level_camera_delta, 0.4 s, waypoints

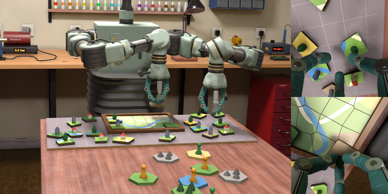R 63 459 1896, 0 100 0, -12 0 99, 11, tips 0 -13 146, 12 7 145, -12 7 146. L 277 474 1818, -1 100 0, 86 1 51, 35, tips 0 25 147, 22 -13 147, -22 -13 147. Base. Camera 1299, 1 23 97, 100 -3 0

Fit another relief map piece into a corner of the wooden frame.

R521533513500491499489t500508496i490494495m510493494 L534509510501492500499t500500500i500500500m501500499 B500500500
